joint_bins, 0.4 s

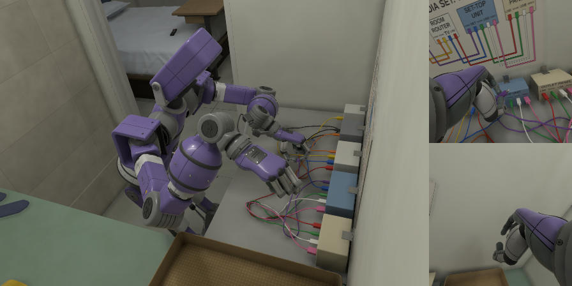R joints 114 51 -35 96 38 -96 45, 607 -368 447, 46 -6 -89, 78 -45 43, 10, tips 17 29 107, 18 65 108, 7 43 74, -10 41 66. L joints 95 30 -66 121 24 -91 90, 556 12 189, 32 -28 -91, -94 -21 -27, 1, tips 18 -34 106, 19 -56 108, 6 -45 65, -10 -42 57. Torso joints 399. Base. Camera 724 -865 1015, -39 68 -62, 91 38 -15

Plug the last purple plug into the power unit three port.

128 128 128 128 128 128 128 27 128 128 128 128 128 128 128 128 128 128 128 128 119 154 128 145 104 100 152 1 128 126 127 128 129 127 128 128 126 128 128 127 128 128 128 128
